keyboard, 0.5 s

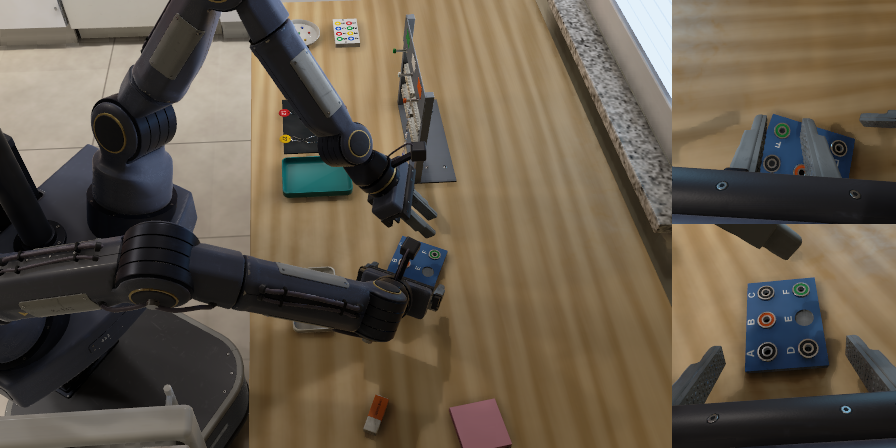R 135 976 653, 29 67 69, 92 0 -39, 110. L 174 926 741, 67 73 -11, -16 0 -99, 30. Camera 1028, 1 78 62, 100 -1 0

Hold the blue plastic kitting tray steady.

R> d2 f31 w4 x35 L> d17 f43 s3
